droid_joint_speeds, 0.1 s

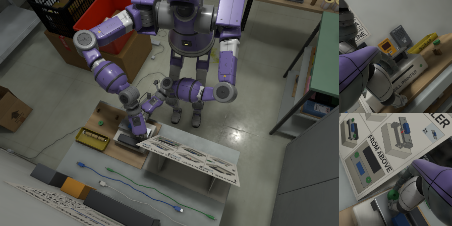R joints 122 44 -114 105 58 -42 53, 550 -110 109, -1 0 -100, 90 43 -1, 11, tips 14 29 124, 15 65 125, 6 44 64, -10 42 56. L joints 88 12 -109 108 -16 -71 97, 447 -152 52, 46 -26 -85, -73 43 -53, 60, tips 15 -10 124, 24 -84 125, 6 -84 125, -10 -40 66. Torso joints 432. Base. Camera 887 151 1086, -43 -15 -89, -22 97 -6

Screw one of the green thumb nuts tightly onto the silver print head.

[-0.11, -0.42, 0.18, 0.13, -0.47, -1.53, 2.16, 1.00, 0.000, 0.000, 0.000, 0.000, 0.000, 0.000, 0.000, 0.000, 0.000, 0.000, 0.000, 0.000, 0.01, 0.01, 0.01, 0.02, 0.01, -0.01, -0.01, 0.39, 0.000, 0.000, 0.000, 0.000, 0.000, 0.000, -0.001, -0.009, 0.000, 0.000, 0.000, 0.000, -0.004, 0.000, 0.000, 0.00]
